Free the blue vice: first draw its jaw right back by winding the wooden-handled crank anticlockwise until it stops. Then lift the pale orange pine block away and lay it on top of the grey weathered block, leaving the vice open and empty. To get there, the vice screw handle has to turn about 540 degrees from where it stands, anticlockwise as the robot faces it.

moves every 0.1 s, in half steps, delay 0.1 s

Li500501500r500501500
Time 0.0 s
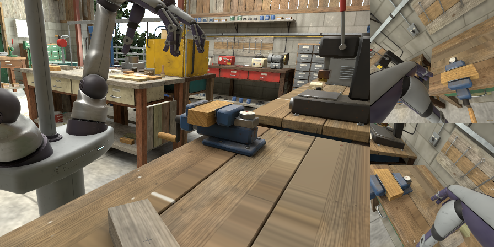C516 R479499415500600499598500481106t516488636i528615637m506616638r482616634 L500499496501600500402501519106t517512636i528385637m505384638r482384634

L493512500500508500500t500494501i499506501m500506500r501506500
L483528500500522500500t500489501i499511501m500512500r501512500
L478540501500532500500t500488501i499513500m500512500r501512500
L477544500500536500500t500488500i499511500m500512500r501512500
L478542501500536500500t500489500i499510500m500512500r501512500
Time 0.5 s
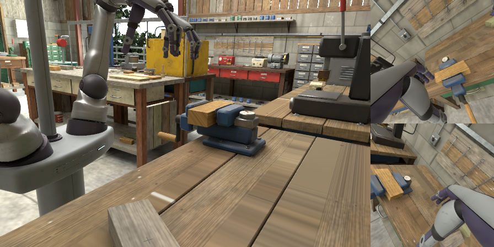C516 R479499415500600499598500481106t516488636i528615637m505616638r482616634 L496505496501600500407501537087t517500637i527398638m506396638r483396634

L480540500500536500500t500489500i499512500m500512500r501512500
L482540499498536501500t500489500i499511500m500512500r501512500
L483542500498536501500t500490500i499511500m500512500r501512500
L484540502500536500500t500491500i500505500m500505500r500505500
L483540500500536500500t500498500i500505500m500505500r500504500
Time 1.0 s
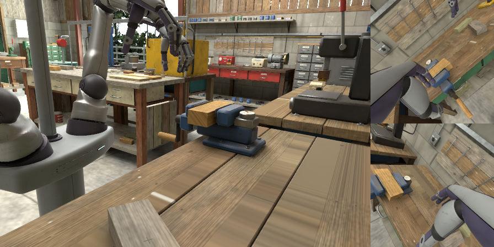C516 R479499415500600499598500481106t516488636i528615637m506616638r482616634 L491517496500600500425500566052t517484637i526415638m505415638r485415634

L484540499500536500500t500498500
L487540500500538500500t500498499i500503499m500502499
L490540500501538502500t500488498i499508499m500504499
L490538500501536502500t500498500i500502500m500501500
L490538500500536500500t500494500i500503500m500502500
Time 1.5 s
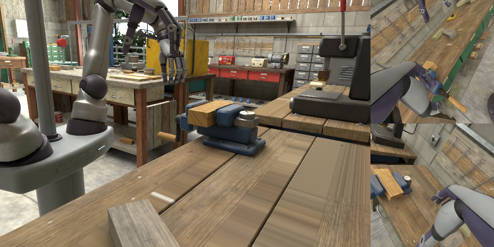C516 R479499415500600499598500481106t516488636i528615637m506616638r482616634 L487528496500600500452500588038t517475636i525422638m505420637r485417634

L490538500500536500500t500504501i500496501m500498501
L492538499500536500500i500497500
L493540500500538500500i500497500
L494540499498538501500
L494540499498536501500
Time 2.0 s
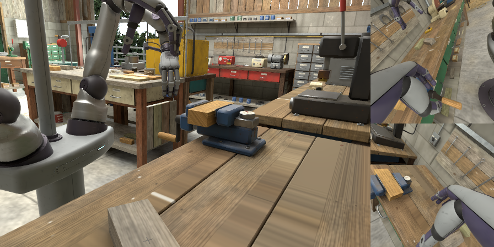C516 R479499415500600499598500481106t516488636i528615637m506616638r482616634 L485539496500600500485500599043t517478637i525419638m505418638r485417634

L496542501500536500500
L496542501502536499500
L496542501500536500500
L496544501500538500500
L497546500500536500500
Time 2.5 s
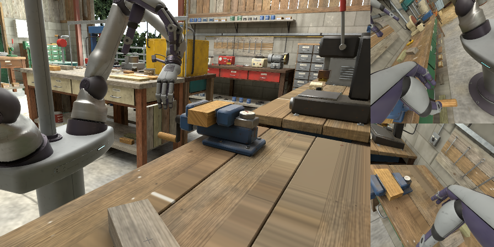C516 R479499415500600499598500481106t516488636i528615637m506616638r482616634 L483550496500600500516500599043t517478637i525419638m505418638r485417634

L499548498500536500500
L500550500500536500500
L500550500500536500500
L500548500500528500500
L500544500500514500500
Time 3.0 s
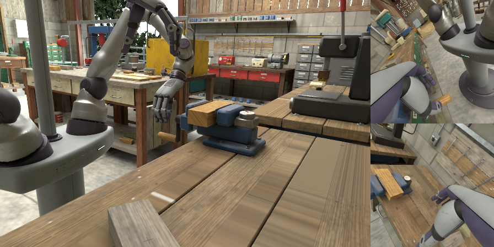C516 R479499414500600499598500481106t516488636i528615637m506616638r482616634 L483565496500600500552501585043t517478637i525419638m506418638r485417634

L500530500502506499500
L500512500
L500502500
hold
hold
L501518502
